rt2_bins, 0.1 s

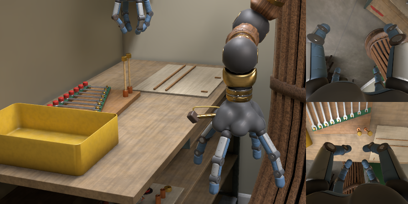R 341 -535 306, -1 0 -100, -100 0 1, 55, tips 0 -37 179, 38 0 179, 0 37 179, -37 0 179. L 477 328 105, 0 0 -100, 44 -90 0, 195, tips 0 110 179, 110 0 179, 0 -110 179, -110 0 179. Base. Camera 1157 1236 653, -43 -85 -32, -89 46 -2

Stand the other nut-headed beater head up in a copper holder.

1 128 128 128 128 128 128 183 128 128 128 128 128 128 128 128 128 128 128 128 128 128 128 128 128 128 0 128 128 128 128 128 128 128 128 128 128 128 128 128 128 128
